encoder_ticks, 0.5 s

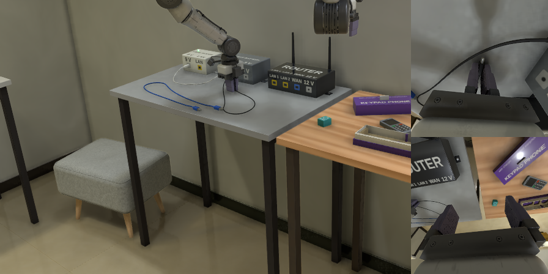R joints -12 6 -26 119 0 -105 27, 275 -116 268, 0 0 -100, 0 -100 0, 94. L joints -15 29 -32 75 20 -48 107, 183 311 15, 1 -1 -100, 99 -15 1, 10. Torso joints 701. Base. Camera -1382 -1096 741, 64 65 -40, 68 -73 -8
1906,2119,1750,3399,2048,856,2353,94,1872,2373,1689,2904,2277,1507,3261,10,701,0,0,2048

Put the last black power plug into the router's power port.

1906,2119,1750,3398,2048,856,2353,94,1860,2422,1653,3012,2271,1452,3229,0,701,0,0,2048
